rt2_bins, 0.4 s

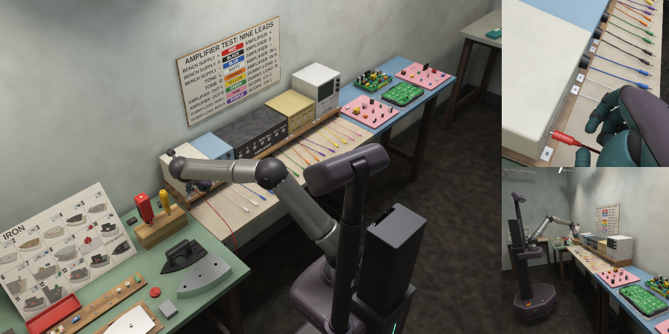R 671 141 923, 31 14 -94, -4 -99 -16, 8, tips 17 31 106, 18 64 108, 6 44 74, -10 41 64, -22 40 58. Base. Camera -466 764 2113, 59 -47 -65, -66 -75 -6

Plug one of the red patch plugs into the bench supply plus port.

0 111 128 138 120 126 131 233 128 128 128 128 128 128 128 128 128 128 127 129 129 128 129 128 128 128
